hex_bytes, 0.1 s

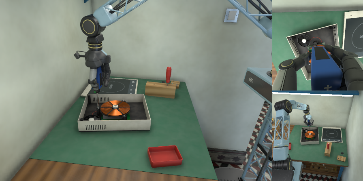R -167 371 836, 1 100 10, 21 -10 97, 36, tips 0 -28 175, 30 30 178, 0 31 178, -30 16 174. Base. Camera 557, 2 43 90, 100 -4 0

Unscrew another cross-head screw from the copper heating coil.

800800800800800800DCE800800800800800800800800800800800800800800800
